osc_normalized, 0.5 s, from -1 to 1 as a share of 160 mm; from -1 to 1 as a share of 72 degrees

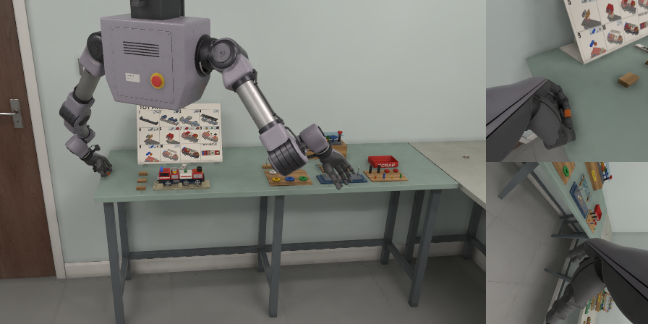R 322 -551 192, -23 -61 -76, 95 2 -30, 96, tips 15 -12 123, 26 105 124, 5 106 125, -16 106 122, -40 102 103. L 360 536 -2, 4 -44 -90, -95 -30 11, 3, tips 16 -33 108, 22 -58 110, 5 -44 74, -11 -40 66, -27 -37 60. Base. Camera -1261 -812 934, 85 35 -39, 39 -92 2

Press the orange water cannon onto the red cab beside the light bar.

[0.000, 0.000, 0.000, 0.000, 0.000, 0.000, -1.00, 0.000, 0.000, 0.000, 0.000, 0.000, 0.000, 0.000, 0.000, 0.000, 0.000, 0.000, 0.000, 0.000, 0.000, 0.000, 0.000, 0.000, 0.000, 0.000, 0.000, 0.000, 1.00, 0.006, -0.037, -0.018, -0.002, 0.021, -0.017, 0.000, 0.000, -0.030, 0.000, 0.000, -0.030, 0.000, 0.000, -0.014, 0.000, 0.000, 0.000]
